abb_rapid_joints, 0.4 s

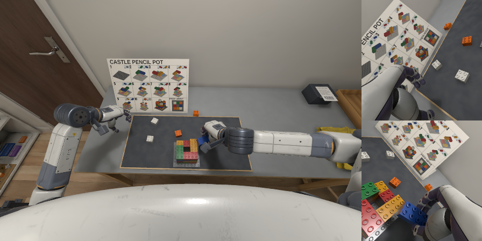R joints 49 55 -89 136 14 -68 74, 381 -125 125, 0 5 -100, 95 31 2, 26, tips 15 25 124, 24 66 126, 6 66 125, -10 43 56, -22 42 51. L joints -1 31 2 121 -134 81 162, 451 261 141, 0 0 -100, -82 57 0, 54, tips 15 -12 125, 24 -81 125, 6 -81 125, -10 -40 66, -22 -39 60. Torso joints 760. Base. Head -1 58. Camera 119 -2 697, 53 -1 -85, -2 -100 0
T_ROB_R: MoveAbsJ [48.6,55.4,-89.0,135.7,14.0,-67.6,74.1], vmax, fine, tool0;
T_ROB_R: g_MoveTo 26.2;
T_ROB_R: Set_thumb [14.9,25.0,124.2];
T_ROB_R: Set_index [23.6,66.0,125.6];
T_ROB_R: Set_middle [5.8,66.3,125.0];
T_ROB_R: Set_ring [-9.9,43.0,55.8];
T_ROB_R: Set_little [-21.8,41.5,50.7];
T_ROB_L: MoveAbsJ [-0.8,30.6,2.1,120.7,-133.6,80.9,162.3], vmax, fine, tool0;
T_ROB_L: g_MoveTo 54.4;
T_ROB_L: Set_thumb [15.1,-11.9,124.7];
T_ROB_L: Set_index [23.7,-81.1,125.2];
T_ROB_L: Set_middle [6.3,-81.5,125.5];
T_ROB_L: Set_ring [-10.1,-40.3,65.8];
T_ROB_L: Set_little [-21.7,-38.8,59.8];
Set_torso [760.4];
Set_base [0.0,0.0,0.0];
Set_head [-1.2,57.9];

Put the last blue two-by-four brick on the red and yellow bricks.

T_ROB_R: MoveAbsJ [48.0,28.9,-87.8,128.7,12.3,-99.4,89.8], vmax, fine, tool0;
T_ROB_R: g_MoveTo 11.6;
T_ROB_R: Set_thumb [16.9,48.2,117.0];
T_ROB_R: Set_index [21.9,53.0,121.6];
T_ROB_R: Set_middle [5.5,55.7,121.2];
T_ROB_R: Set_ring [-10.0,43.3,55.6];
T_ROB_R: Set_little [-21.2,41.1,51.0];
T_ROB_L: MoveAbsJ [-0.7,30.7,2.1,121.0,-133.6,81.1,162.5], vmax, fine, tool0;
T_ROB_L: g_MoveTo 54.2;
T_ROB_L: Set_index [23.7,-80.9,125.2];
T_ROB_L: Set_middle [6.3,-81.4,125.5];
T_ROB_L: Set_little [-20.9,-38.9,59.3];
Set_torso [758.9];
